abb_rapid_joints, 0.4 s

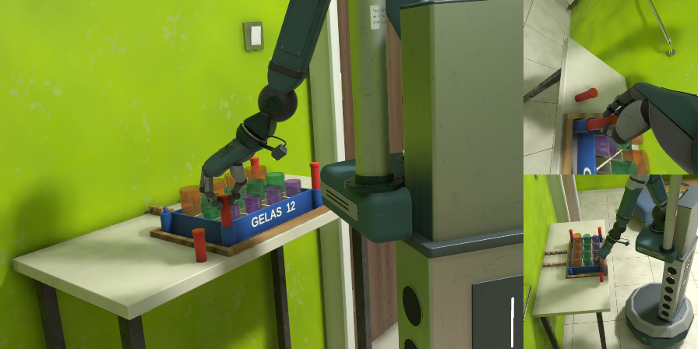R joints -61 13 144 -19 -28, 265 359 107, 31 -2 -95, 13 99 3, 11, tips 12 33 123, 21 58 124, 2 60 124. Torso joints 612. Base. Camera -847 504 411, 96 -19 -22, -22 -97 -8
MoveAbsJ [-60.6,13.4,143.7,-19.1,-27.8], vmax, fine, tool0;
g_MoveTo 11.1;
Set_thumb [12.2,32.8,122.9];
Set_index [21.4,58.0,124.3];
Set_middle [2.0,59.7,124.4];
Set_torso [612.5];
Set_base [0.0,0.0,0.0];

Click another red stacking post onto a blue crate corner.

MoveAbsJ [-60.4,14.3,143.5,-18.9,-27.9], vmax, fine, tool0;
g_MoveTo 0.5;
Set_thumb [22.7,79.5,94.2];
Set_index [19.3,27.1,107.0];
Set_middle [4.8,41.9,115.1];
Set_torso [610.7];
